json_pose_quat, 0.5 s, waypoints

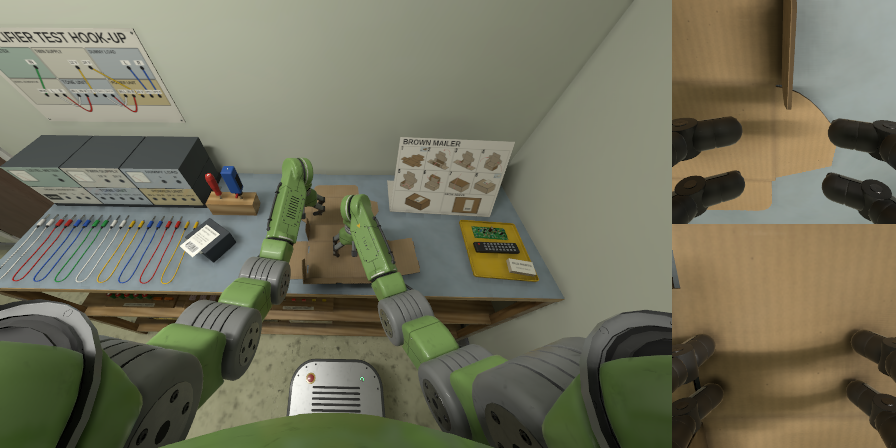R 527 -48 17, 2 1 -100, -5 100 1, 84, tips 19 -50 146, 18 50 147, -18 50 146, -18 -50 147. L 656 122 90, 23 1 -97, -4 100 0, 47, tips 18 32 131, 18 -31 130, -18 -31 130, -18 32 130. Base. Camera 100 1 778, 58 1 -81, 2 -100 0
{"right": {"position": [0.527, -0.048, 0.017], "rotation": [0.011, -0.024, 1.000, 0.004], "gripper": 0.084, "thumb": [0.019, -0.050, 0.146], "index": [0.018, 0.050, 0.147], "middle": [-0.018, 0.050, 0.146], "ring": [-0.018, -0.050, 0.147]}, "left": {"position": [0.656, 0.122, 0.090], "rotation": [0.116, -0.018, 0.993, 0.004], "gripper": 0.047, "thumb": [0.018, 0.032, 0.131], "index": [0.018, -0.031, 0.130], "middle": [-0.018, -0.031, 0.130], "ring": [-0.018, 0.032, 0.130]}, "base": [0.000, 0.000, 0.000]}

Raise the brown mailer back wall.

{"right": {"position": [0.526, -0.049, 0.002], "rotation": [0.007, -0.024, 1.000, 0.003], "gripper": 0.090, "index": [0.018, 0.055, 0.147], "middle": [-0.018, 0.050, 0.147], "ring": [-0.018, -0.045, 0.148]}, "left": {"position": [0.692, 0.123, 0.049], "rotation": [0.172, -0.020, 0.985, 0.004], "gripper": 0.030, "thumb": [0.018, 0.023, 0.131], "index": [0.018, -0.022, 0.130], "middle": [-0.018, -0.021, 0.130], "ring": [-0.018, 0.022, 0.130]}}
